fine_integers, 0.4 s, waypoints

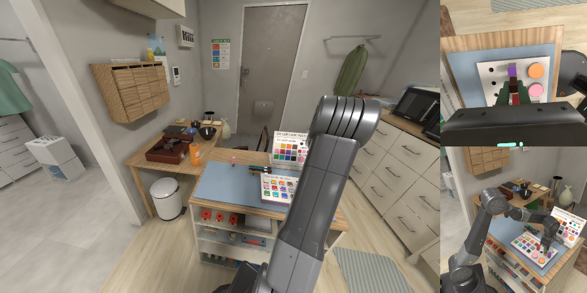R 604 -24 100, 0 0 -100, -91 -41 0, 17. Base. Camera -95 52 639, 69 50 -52, 58 -81 0
60445,-2375,10004,26415,-16997,41,1670,0,0,0

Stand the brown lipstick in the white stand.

60441,-2354,8475,26429,-17007,-109,3170,8,10,1
